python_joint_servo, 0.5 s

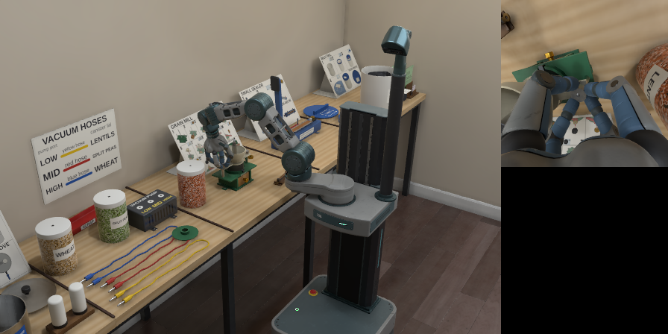R joints 67 12 34 83 29 66 -43, 119 -575 138, -21 7 -98, 45 -88 -16, 18, tips 0 -25 157, 12 0 155, 0 12 156, -25 0 156. Torso joints 580. Base. Camera 1881 920 1280, -71 -54 -45, -60 80 -1
arm.servo_j([1.173, 0.207, 0.597, 1.449, 0.498, 1.157, -0.749])
arm.gripper.move(0.018)
arm.move_thumb(0.000, -0.025, 0.157)
arm.move_index(0.012, 0.000, 0.155)
arm.move_middle(0.000, 0.012, 0.156)
arm.move_ring(-0.025, 0.000, 0.156)
torso.move(0.580)
base.move(0.000, 0.000, 0.000)

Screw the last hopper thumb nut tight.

arm.servo_j([1.174, 0.205, 0.595, 1.448, 0.506, 1.159, -0.755])
arm.gripper.move(0.045)
arm.move_thumb(0.000, -0.033, 0.157)
arm.move_index(0.032, 0.000, 0.157)
arm.move_middle(0.000, 0.033, 0.157)
arm.move_ring(-0.032, 0.000, 0.158)
